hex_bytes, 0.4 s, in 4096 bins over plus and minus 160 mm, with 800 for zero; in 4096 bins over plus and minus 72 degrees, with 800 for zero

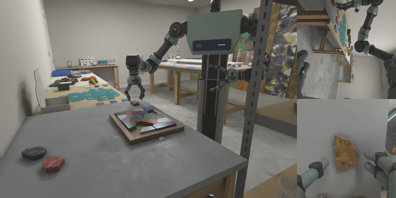R -93 282 1046, 0 100 0, 91 0 41, 61, tips 0 -40 146, 12 38 147, -12 38 147. L 386 167 1037, -88 15 46, -11 -99 10, 126, tips 0 75 145, 12 -74 147, -12 -74 147. Base. Camera 328, -1 27 96, 100 3 0

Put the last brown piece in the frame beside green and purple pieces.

8028029138008008009CA8008588008007A98008007A6800800800800800800800000800800800800800800800800800800800800
